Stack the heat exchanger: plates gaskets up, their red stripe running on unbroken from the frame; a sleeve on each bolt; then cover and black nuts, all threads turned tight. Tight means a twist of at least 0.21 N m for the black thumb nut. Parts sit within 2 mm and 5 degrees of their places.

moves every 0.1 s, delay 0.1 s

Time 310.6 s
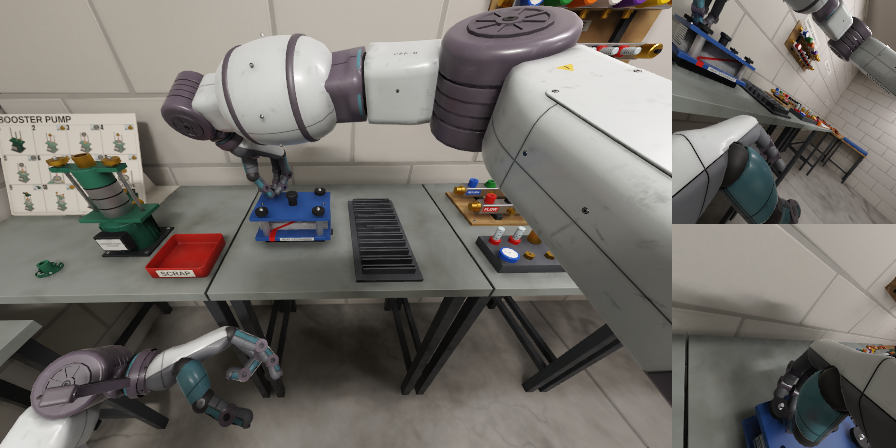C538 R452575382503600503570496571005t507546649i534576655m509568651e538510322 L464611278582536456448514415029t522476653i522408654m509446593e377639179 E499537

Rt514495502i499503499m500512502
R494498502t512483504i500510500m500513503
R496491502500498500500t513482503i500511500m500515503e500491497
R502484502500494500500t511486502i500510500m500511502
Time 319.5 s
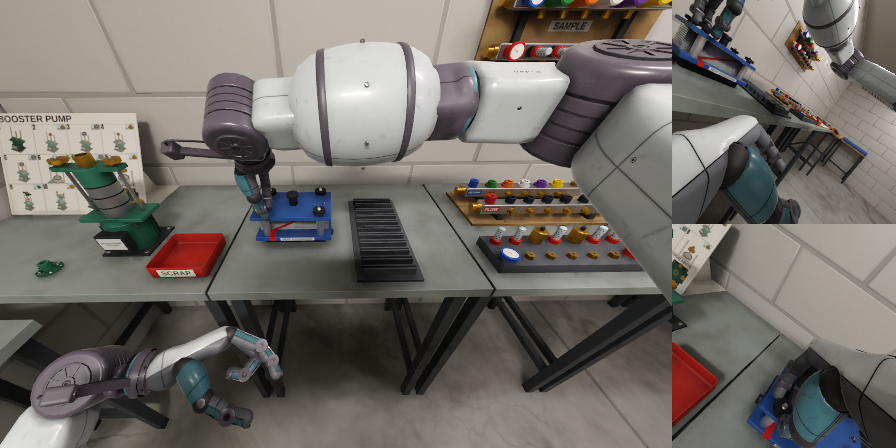C538 R452575359499600503502497600016t512540652i535576654m509576654e567514322 L464611278582536456448514415029t522476653i522408654m509446593e378639178 E499537

R498501500500547498500t517526492e444490503
R497502500500547498500m500491497e441474496
R497501500500544498500t521525492i496488496e445467491
R496501501500527498500
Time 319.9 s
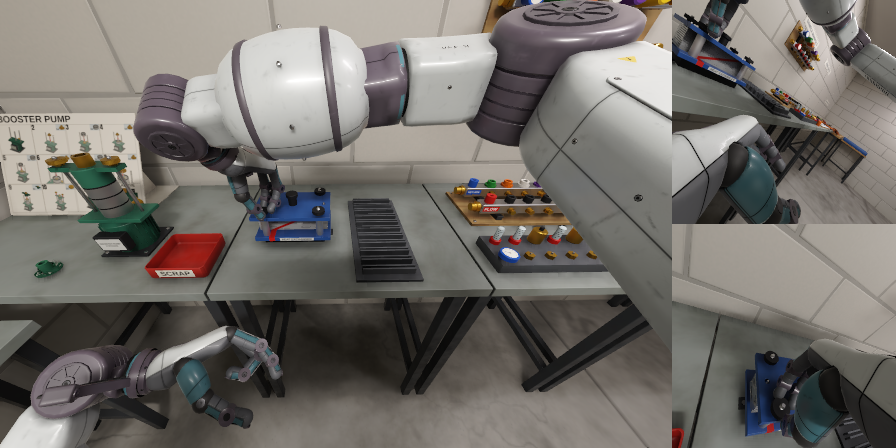C538 R452575358501600503558497582012t509542651i535576654m508571652e551509322 L464611278582536456448514415029t522476653i522408654m509446593e377639179 E499537

Rt522524492i496487495m500494497
hold
Rt524524492i496486495
R497501502500502500500t514518495i498490497m499495498
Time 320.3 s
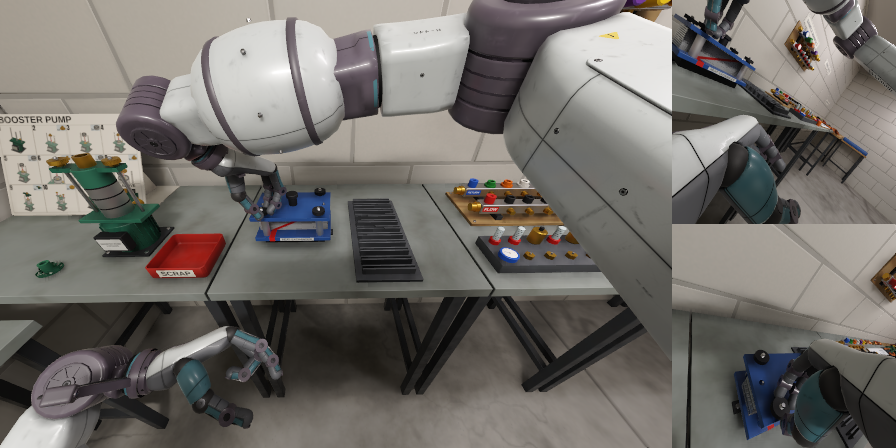C538 R452575358503600503569496572012t510542651i534577654m509572652e542504321 L464611278582536456448514415029t522476653i522408654m509446593e377639178 E499537

Rt505505499i500497499m500499499
R496500503t499499500i501500500m500501500
Rt500499500
R497498502t502499500i500501500m500501500
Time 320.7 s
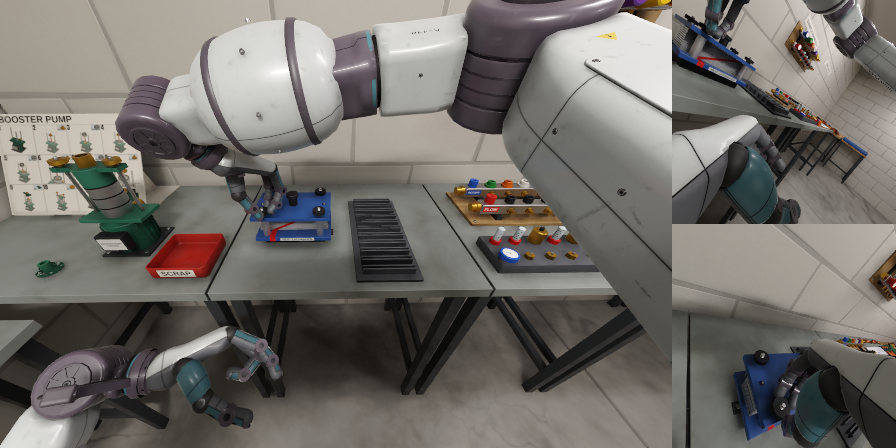C538 R452575358503600503570496571015t507541651i535578654m509574653e542504321 L464611278582536456448514415029t522476653i522408654m509446593e378639178 E499537

R497490501t502499500i500501500m500501500
R499480501500499500500t503497500i500503500m500503500e501488496
R506468498500497500500t506492501i500507500m500509500e511479493
R516463494500494501500t508489502i499510500m500513501e524477492
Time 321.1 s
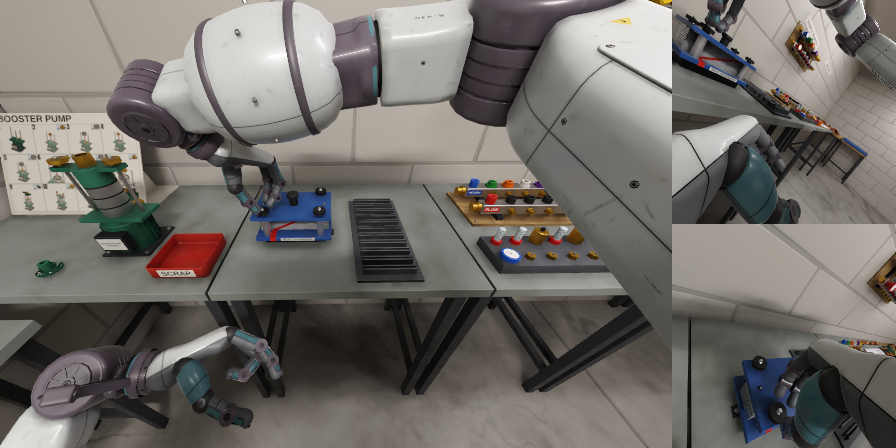C538 R452570358503600502569496572020t510538651i535581654m509576653e543502320 L464611278582536456448514415029t522476653i522408654m509446593e378639178 E499537

R532469489499488501500t508488502i499511500m500513501e545481492
R544481486499484500500t506488501i499511500m500512501e561487491
R550486485499482500500t504488501i500511501m500511501e568493489
R550488484499481500500t502488500i500511500m500511500e570496485
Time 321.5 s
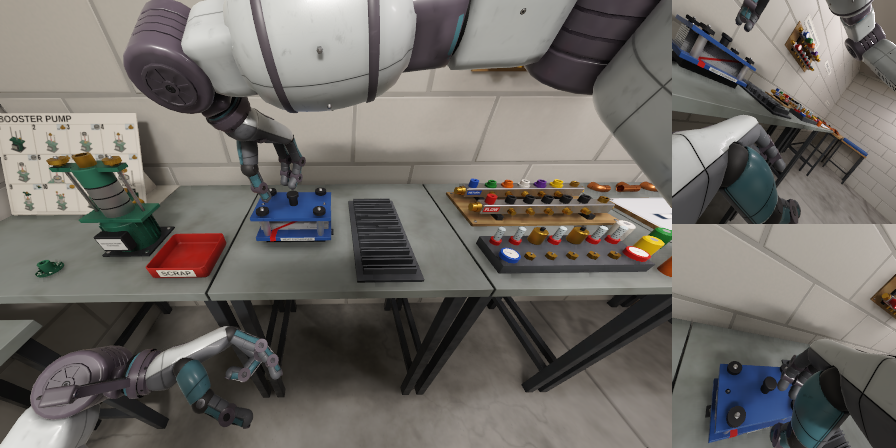C538 R466558354502600503555497584050t519524653i534595654m509593654e560493316 L464611278582536456449514415029t522476653i522408654m509446593e378639178 E499537

R549488484498482500500t501489500i500511500m500511500e570498481
R549488483498482500500i500507500e569503478
R549487484499482501500t501496500i500502500e569507474
R549489484499482501500e568511470
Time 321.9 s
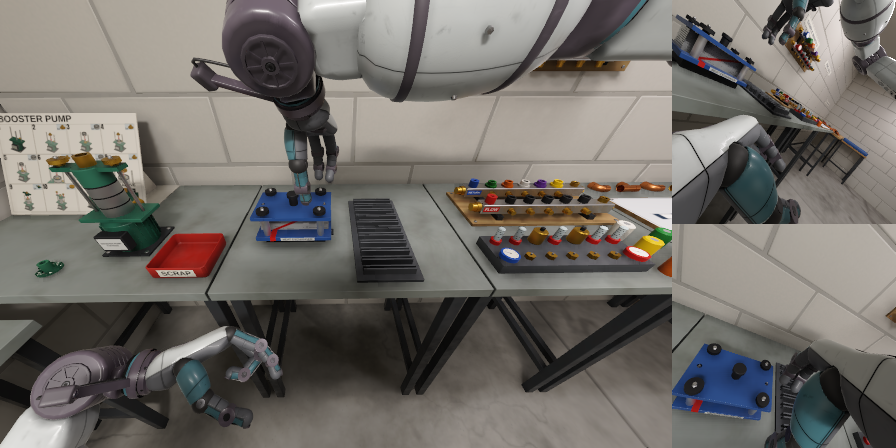C538 R488552346501600502529498596074t521511653i534607655m509605654e590493308 L464611278582536456449514415029t522476653i522408654m509446593e378639178 E499537

R547489485498483500500e563513468
R542490487498484500500e555522472
R532492490499488500500e541527481
R522496494499492500500
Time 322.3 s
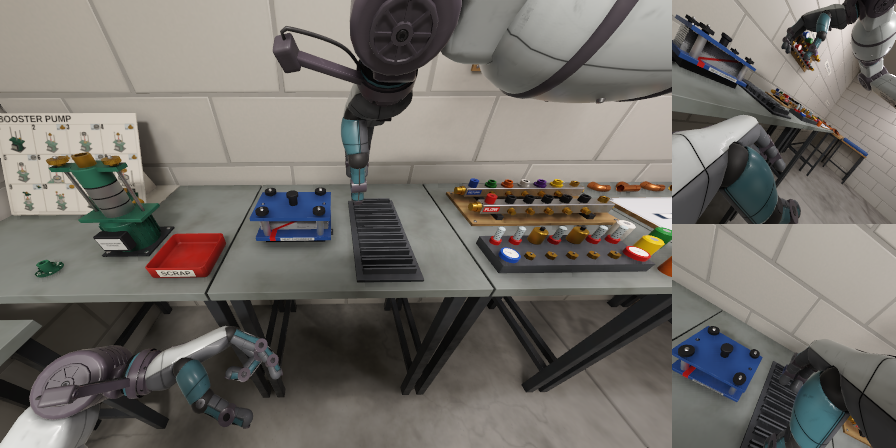C538 R507548340500600501504499600075t521511653i534606655m509606654e618499296 L464611278582536456449514415029t522476653i522408654m509446593e378639178 E499537

R510499497
R502499499
hold
hold
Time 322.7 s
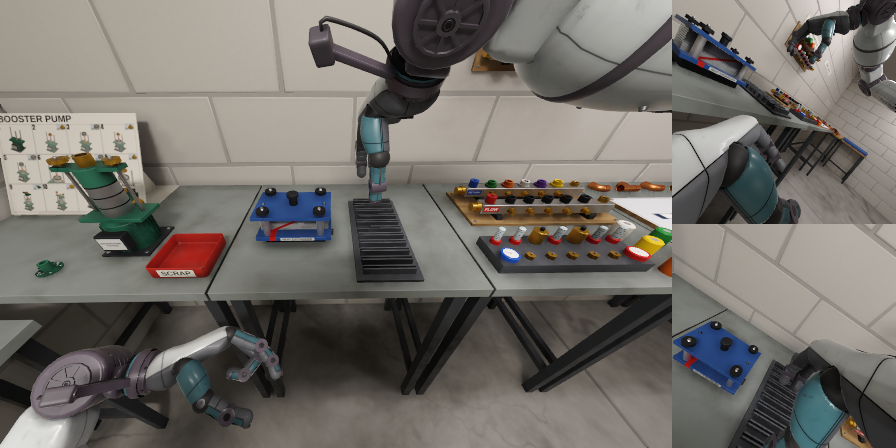C538 R511547338500600501499500600075t521511653i534606655m509606654e625504292 L464611278582536456448514415029t522476653i522408654m509446593e378639178 E499537

hold
hold
hold
hold
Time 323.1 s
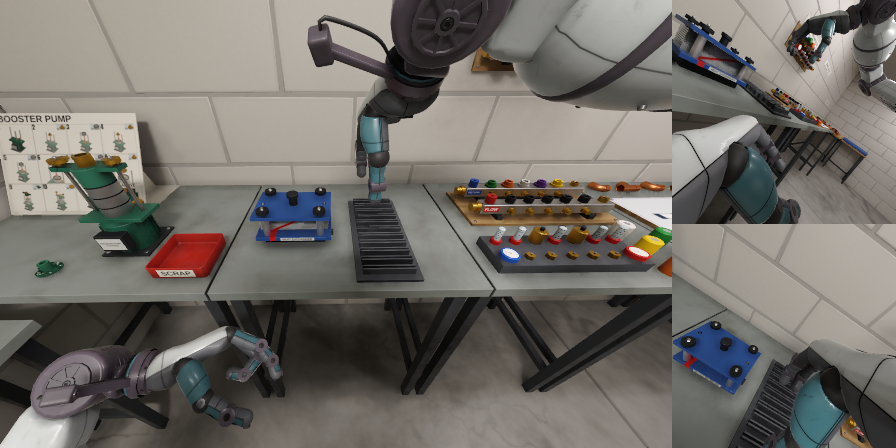C538 R511547339500600500499500600075t521511653i534606655m509606654e625504292 L464611278582536456448514415029t522476653i522408654m509446593e378639178 E499537

hold
hold
hold
hold
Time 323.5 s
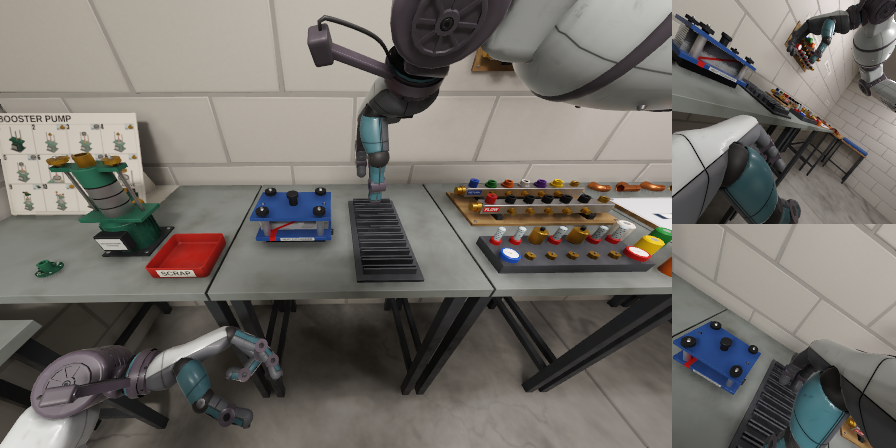C538 R511547339500600500499500600075t521511653i534606655m509606654e625504292 L464611278582536456448514415029t522476653i522408654m509446593e378639178 E499537

hold
hold
hold
hold
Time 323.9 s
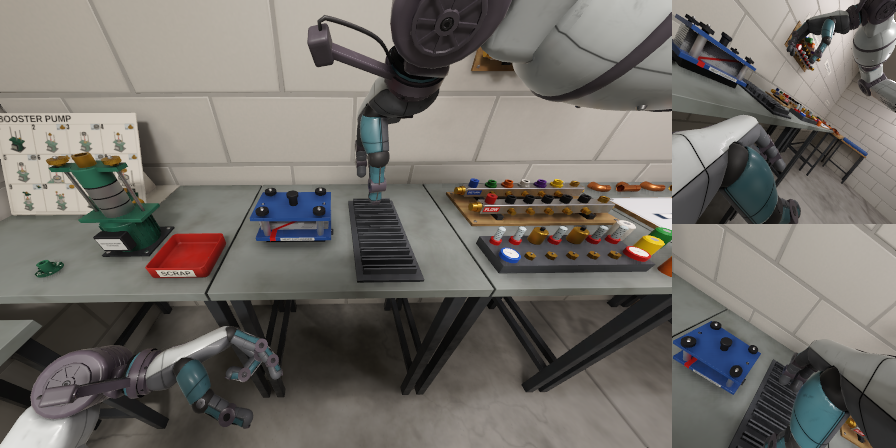C538 R511547339500600500499500600075t521511653i534606655m509606654e625504292 L464611278582536456448514415029t522476653i522408654m509446593e378639178 E499537

done
